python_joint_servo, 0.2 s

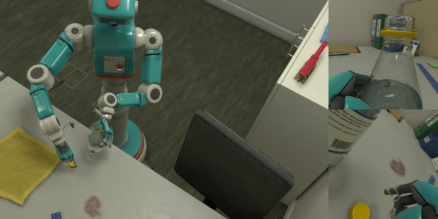R joints 78 40 -76 63 90 -49 -14, 477 -157 797, -6 9 -99, 85 53 0, 47, tips 10 -8 81, 10 70 82, 4 29 48, -6 26 43, -14 26 39. L joints 46 6 -59 98 -26 -73 128, 443 -58 861, 66 -59 -46, -71 -69 -12, 49, tips 12 7 81, 14 -53 83, 3 -52 84, -8 -51 81, -20 -71 66. Torso joints 266. Camera 1154 13 2029, -59 13 -80, 7 99 11
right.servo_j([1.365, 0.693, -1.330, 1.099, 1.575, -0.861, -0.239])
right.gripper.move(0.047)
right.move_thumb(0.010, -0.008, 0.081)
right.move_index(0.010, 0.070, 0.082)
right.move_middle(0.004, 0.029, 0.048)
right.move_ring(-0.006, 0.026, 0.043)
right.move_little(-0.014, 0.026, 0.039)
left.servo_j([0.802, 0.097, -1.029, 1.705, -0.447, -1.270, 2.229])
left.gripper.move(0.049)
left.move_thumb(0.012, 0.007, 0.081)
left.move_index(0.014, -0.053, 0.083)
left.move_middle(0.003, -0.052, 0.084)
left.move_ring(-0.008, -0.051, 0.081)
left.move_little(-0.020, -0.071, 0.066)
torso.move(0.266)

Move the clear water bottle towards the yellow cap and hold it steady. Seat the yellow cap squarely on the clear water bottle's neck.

right.servo_j([1.365, 0.692, -1.330, 1.098, 1.578, -0.861, -0.239])
right.move_index(0.009, 0.070, 0.081)
right.move_middle(0.004, 0.029, 0.049)
right.move_little(-0.014, 0.026, 0.040)
left.servo_j([0.801, 0.098, -1.029, 1.701, -0.447, -1.267, 2.230])
left.gripper.move(0.034)
left.move_thumb(0.009, -0.011, 0.083)
left.move_index(0.013, -0.043, 0.082)
left.move_middle(0.003, -0.040, 0.081)
left.move_ring(-0.008, -0.047, 0.080)
